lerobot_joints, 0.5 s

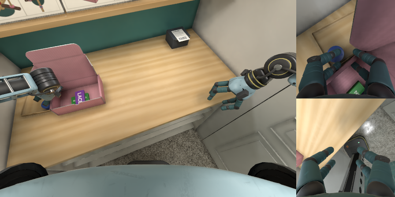R joints 44 87 -56 119 -79 69 -33, 386 -292 117, 4 37 -93, -49 -81 -34, 54, tips 19 -35 131, 19 35 131, -19 35 131, -19 -35 131. L joints 96 74 -125 112 -136 78 30, 444 466 61, 23 55 -80, 93 -37 1, 26, tips 19 24 129, 19 -18 128, -19 -19 128, -19 22 128. Torso joints 760. Base. Head 0 60. Camera 120 -1 584, 50 0 -86, 0 -100 0
{"right_j1.pos": 44.2, "right_j2.pos": 87.0, "right_j3.pos": -55.5, "right_j4.pos": 119.4, "right_j5.pos": -79.4, "right_j6.pos": 68.5, "right_j7.pos": -33.0, "right_grip.pos": 48, "right_thumb_x.pos": 18.7, "right_thumb_y.pos": -35.1, "right_thumb_z.pos": 130.8, "right_index_x.pos": 18.6, "right_index_y.pos": 34.8, "right_index_z.pos": 130.7, "right_middle_x.pos": -18.6, "right_middle_y.pos": 34.8, "right_middle_z.pos": 130.8, "right_ring_x.pos": -18.6, "right_ring_y.pos": -34.9, "right_ring_z.pos": 130.8, "left_j1.pos": 96.3, "left_j2.pos": 74.4, "left_j3.pos": -125.1, "left_j4.pos": 112.0, "left_j5.pos": -135.9, "left_j6.pos": 77.6, "left_j7.pos": 30.5, "left_grip.pos": 23, "left_thumb_x.pos": 18.6, "left_thumb_y.pos": 24.3, "left_thumb_z.pos": 128.9, "left_index_x.pos": 18.6, "left_index_y.pos": -18.2, "left_index_z.pos": 128.0, "left_middle_x.pos": -18.6, "left_middle_y.pos": -19.0, "left_middle_z.pos": 128.2, "left_ring_x.pos": -18.6, "left_ring_y.pos": 21.6, "left_ring_z.pos": 128.4, "t1.pos": 759.9, "forward.pos": 0.0, "left.pos": 0.0, "turn_left.pos": 0.0, "pan.pos": -0.1, "tilt.pos": 59.6}

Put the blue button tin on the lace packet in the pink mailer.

{"right_j1.pos": 44.2, "right_j2.pos": 87.0, "right_j3.pos": -55.5, "right_j4.pos": 119.4, "right_j5.pos": -79.3, "right_j6.pos": 68.6, "right_j7.pos": -33.1, "right_grip.pos": 48, "right_thumb_x.pos": 18.1, "right_thumb_y.pos": -35.3, "right_thumb_z.pos": 131.1, "right_index_x.pos": 18.6, "right_index_y.pos": 35.4, "right_index_z.pos": 130.6, "right_middle_x.pos": -18.6, "right_middle_y.pos": 34.9, "right_middle_z.pos": 130.8, "right_ring_x.pos": -18.6, "right_ring_y.pos": -35.2, "right_ring_z.pos": 130.9, "left_j1.pos": 95.6, "left_j2.pos": 74.1, "left_j3.pos": -124.8, "left_j4.pos": 111.7, "left_j5.pos": -136.5, "left_j6.pos": 78.0, "left_j7.pos": 31.7, "left_grip.pos": 58, "left_thumb_x.pos": 18.2, "left_thumb_y.pos": 43.1, "left_thumb_z.pos": 131.2, "left_index_x.pos": 18.6, "left_index_y.pos": -37.4, "left_index_z.pos": 130.9, "left_middle_x.pos": -18.6, "left_middle_y.pos": -37.7, "left_middle_z.pos": 131.1, "left_ring_x.pos": -18.6, "left_ring_y.pos": 45.7, "left_ring_z.pos": 131.1, "t1.pos": 759.7, "forward.pos": 0.0, "left.pos": 0.1, "turn_left.pos": 0.0, "pan.pos": -0.1, "tilt.pos": 59.6}
